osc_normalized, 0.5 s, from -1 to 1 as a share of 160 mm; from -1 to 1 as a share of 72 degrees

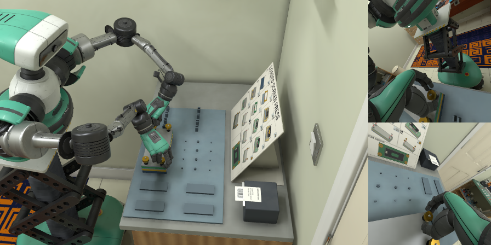R 481 -35 73, -1 0 -100, 79 -62 -1, 32, tips 15 22 124, 24 69 126, 6 70 126, -10 41 58, -22 41 53. L 417 152 76, -1 0 -100, 73 68 0, 31, tips 16 -23 124, 24 -69 125, 6 -69 125, -10 -42 58, -22 -41 52. Base. Camera 681 -966 1080, -9 75 -66, 99 10 -2

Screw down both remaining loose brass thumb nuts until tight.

[-0.005, 0.002, -0.012, 0.007, 0.002, 0.771, 0.30, 0.002, 0.014, 0.000, 0.000, 0.000, 0.000, 0.000, 0.000, 0.000, 0.001, 0.002, 0.008, 0.005, -0.005, 0.023, -0.004, -0.001, -0.018, 0.006, -0.005, 0.766, 0.30, -0.006, -0.001, 0.007, 0.000, -0.002, 0.006, 0.006, -0.002, 0.000, 0.001, 0.002, 0.026, -0.005, 0.003, 0.018, 0.000, 0.000, 0.000]
